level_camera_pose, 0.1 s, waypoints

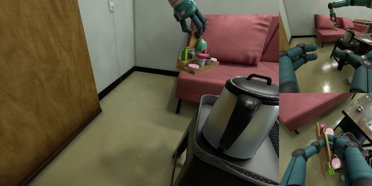R 244 54 562, 67 73 12, 45 -27 -85, 0, tips 0 -9 144, 12 8 146, -12 6 146. L -462 74 45, 70 6 71, 71 -4 -70, 34, tips 0 26 130, 12 -25 131, -12 -25 130. Base. Head -39 32. Camera 342, 0 52 85, 100 0 0
R561514391567573512545473415000t500500500i500500500m500500500 L384519261570506571571496430034t500500500i500500500m500500500 B500500500 E500500

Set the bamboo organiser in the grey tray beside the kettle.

R561513391568572512545473415001t500521489i500478487m500481490 L384519261570506571571497430035t500500501 B501500500 E501500
